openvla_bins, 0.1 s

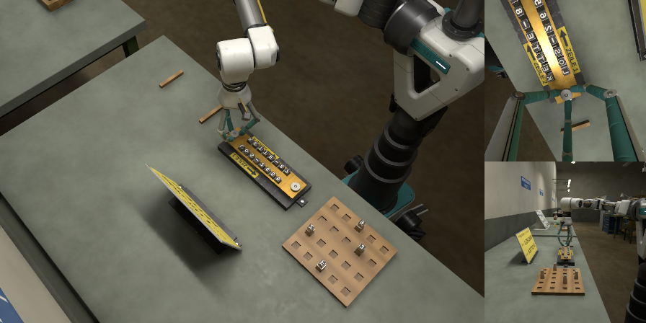R -21 -83 1264, -1 52 86, -99 -12 7, 23, tips 0 -17 198, 22 5 198, -8 12 198. Base. Camera 1090, 0 -52 -85

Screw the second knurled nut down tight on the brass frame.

128 128 128 128 128 128 41 128 126 128 130 130 128 125 130 128 128 128 128
